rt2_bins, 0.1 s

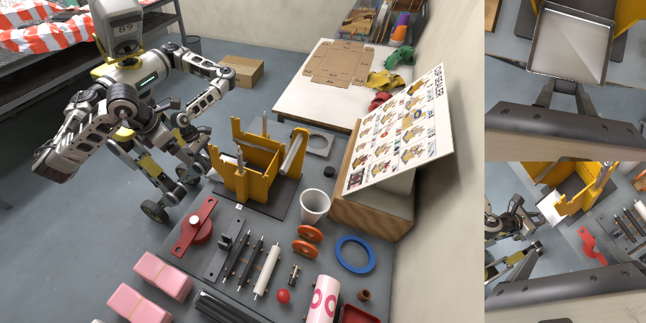R 466 -243 282, 14 34 -93, 92 -40 0, 110. L 412 -71 31, 47 1 -88, 4 -100 1, 39. Base. Camera 877 -560 749, -35 57 -74, 87 48 -5

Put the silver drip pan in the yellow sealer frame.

0 128 128 128 128 128 128 0 144 128 128 128 128 128 187 128 128 128
